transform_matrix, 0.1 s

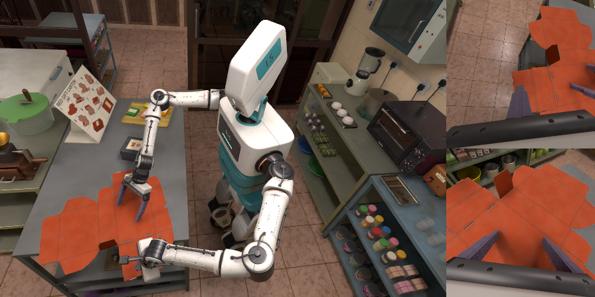R 589 -33 19, 45 27 -85, 52 -86 0, 120. L 582 253 71, 30 -26 -92, -2 -96 27, 0. Base. Camera 502 643 1073, -33 -62 -71, -92 38 9
right matrix: 0.730 0.517 0.447 0.589 0.440 -0.856 0.270 -0.033 0.523 0.000 -0.853 0.019; gripper: 0.120
left matrix: 0.954 -0.019 0.299 0.582 0.063 -0.963 -0.262 0.253 0.293 0.269 -0.918 0.071; gripper: 0.000
base: 0.000 0.000 0.000

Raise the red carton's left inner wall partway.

right matrix: 0.743 0.516 0.427 0.585 0.445 -0.857 0.260 -0.036 0.500 -0.003 -0.866 0.002
left matrix: 0.964 -0.017 0.264 0.578 0.084 -0.927 -0.366 0.287 0.251 0.375 -0.892 0.043
base: 0.000 0.000 -0.001
